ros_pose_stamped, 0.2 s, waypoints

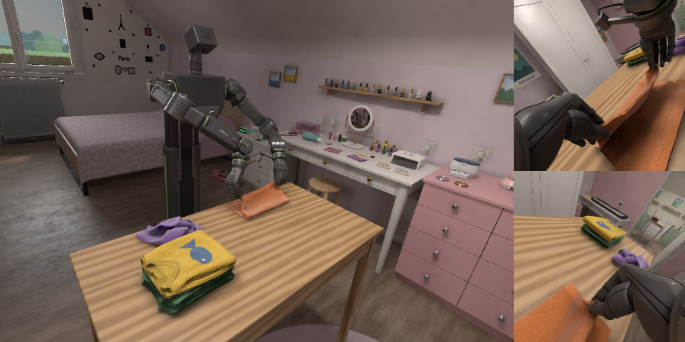R 609 -118 875, 23 13 -96, 29 -95 -6, 0, tips 11 31 105, 14 42 105, 4 43 106, -10 38 102, -23 39 92. L 600 99 876, 20 -31 -93, -85 42 -32, 0, tips 13 -35 106, 16 -47 107, 4 -44 107, -11 -38 102, -23 -40 92. Base. Camera 1360 -751 1387, -67 64 -37, 66 74 8
right_pose: {position: {x: 0.6091, y: -0.1185, z: 0.8747}, orientation: {x: -0.981, y: -0.142, z: -0.124, w: 0.048}}
right_gripper: {position: 0.0000}
right_thumb: {thumb_x: 0.0113, thumb_y: 0.0308, thumb_z: 0.1053}
right_index: {index_x: 0.0143, index_y: 0.0419, index_z: 0.1051}
right_middle: {middle_x: 0.0044, middle_y: 0.0425, middle_z: 0.1065}
right_ring: {ring_x: -0.0101, ring_y: 0.0384, ring_z: 0.1023}
right_little: {little_x: -0.0234, little_y: 0.0394, little_z: 0.0916}
left_pose: {position: {x: 0.6004, y: 0.0988, z: 0.8757}, orientation: {x: -0.507, y: 0.841, z: -0.187, w: 0.006}}
left_gripper: {position: 0.0000}
left_thumb: {thumb_x: 0.0128, thumb_y: -0.0347, thumb_z: 0.1058}
left_index: {index_x: 0.0162, index_y: -0.0466, index_z: 0.1066}
left_middle: {middle_x: 0.0040, middle_y: -0.0437, middle_z: 0.1074}
left_ring: {ring_x: -0.0106, ring_y: -0.0382, ring_z: 0.1024}
left_little: {little_x: -0.0231, little_y: -0.0399, little_z: 0.0917}
base: {forward: 0.0000, left: 0.0000, turn_left: 0.000}

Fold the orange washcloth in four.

right_pose: {position: {x: 0.5879, y: -0.1192, z: 0.8550}, orientation: {x: -0.986, y: -0.111, z: -0.112, w: 0.052}}
right_thumb: {thumb_x: 0.0147, thumb_y: 0.0504, thumb_z: 0.0976}
right_index: {index_x: 0.0165, index_y: 0.0312, index_z: 0.1009}
right_middle: {middle_x: 0.0037, middle_y: 0.0364, middle_z: 0.1035}
right_ring: {ring_x: -0.0100, ring_y: 0.0383, ring_z: 0.1022}
right_little: {little_x: -0.0234, little_y: 0.0393, little_z: 0.0916}
left_pose: {position: {x: 0.5786, y: 0.0987, z: 0.8559}, orientation: {x: -0.479, y: 0.857, z: -0.186, w: 0.035}}
left_thumb: {thumb_x: 0.0148, thumb_y: -0.0584, thumb_z: 0.0969}
left_index: {index_x: 0.0163, index_y: -0.0330, index_z: 0.1016}
left_middle: {middle_x: 0.0042, middle_y: -0.0348, middle_z: 0.1029}
left_ring: {ring_x: -0.0105, ring_y: -0.0386, ring_z: 0.1023}
left_little: {little_x: -0.0226, little_y: -0.0398, little_z: 0.0916}
base: {forward: 0.0001, left: 0.0000, turn_left: 0.000}
